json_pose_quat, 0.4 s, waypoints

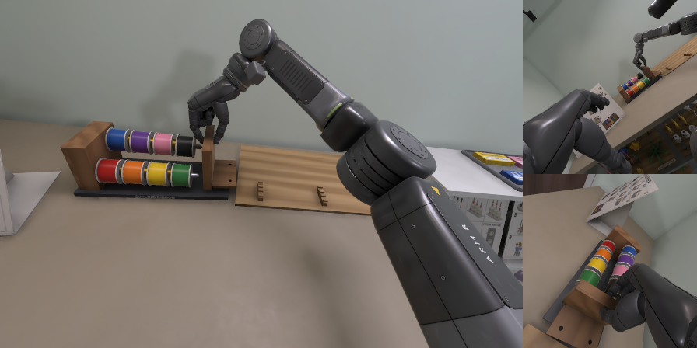R 696 -132 926, 0 -1 -100, 30 96 -1, 7, tips 15 30 124, 16 59 125, 7 46 62, -10 43 56, -22 41 51. L 200 331 1066, 45 -21 -87, -79 37 -50, 96, tips 15 12 123, 21 -106 124, 4 -106 125, -13 -107 122, -28 -104 102. Base. Head -24 20. Camera 240 -37 1173, 71 -39 -59, -39 -91 13
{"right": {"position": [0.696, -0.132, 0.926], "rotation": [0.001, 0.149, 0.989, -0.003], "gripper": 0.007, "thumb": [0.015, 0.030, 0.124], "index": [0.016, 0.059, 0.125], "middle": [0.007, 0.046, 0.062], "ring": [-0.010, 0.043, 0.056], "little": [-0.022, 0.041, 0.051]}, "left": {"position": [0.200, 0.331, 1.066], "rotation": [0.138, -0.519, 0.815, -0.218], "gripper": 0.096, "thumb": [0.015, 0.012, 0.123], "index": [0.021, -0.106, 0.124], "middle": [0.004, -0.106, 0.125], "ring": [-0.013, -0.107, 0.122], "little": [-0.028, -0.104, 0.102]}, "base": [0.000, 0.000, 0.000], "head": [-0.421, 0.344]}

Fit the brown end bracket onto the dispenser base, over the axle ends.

{"right": {"position": [0.696, -0.128, 0.924], "rotation": [0.000, 0.154, 0.988, -0.004], "gripper": 0.000, "thumb": [0.017, 0.050, 0.117], "index": [0.019, 0.041, 0.118], "ring": [-0.011, 0.044, 0.055], "little": [-0.021, 0.041, 0.051]}}
